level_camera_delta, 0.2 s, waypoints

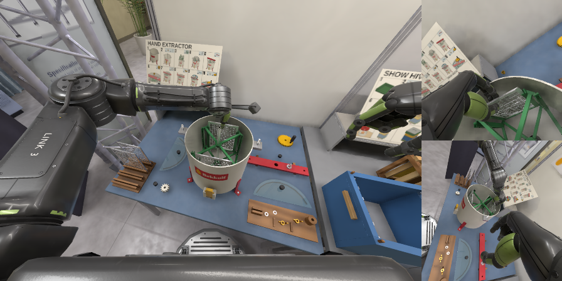R 303 205 167, 0 100 0, -76 0 64, 30, tips 15 16 124, 15 78 125, 6 44 74, -10 40 66, -21 39 59. L 51 408 432, -1 100 5, -17 5 -98, 7, tips 15 -33 124, 24 -54 125, 7 -56 124, -10 -43 56, -22 -41 51. Base. Camera 1396, 0 77 64, 100 0 0

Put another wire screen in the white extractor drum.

R500500500500500500501t500499500i500501500m500500500l500500500 L500500499500500500523t500509500i500485500m499488501r500502505l500502505 B500500500
